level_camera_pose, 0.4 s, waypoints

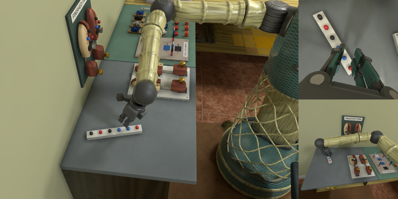R -82 872 742, -33 91 25, 59 -1 81, 28. Base. Camera 953, 1 71 70, 100 -2 0
R480718435467591525559499581028 B500500500

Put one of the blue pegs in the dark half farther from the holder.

R478727436466590525559500581028
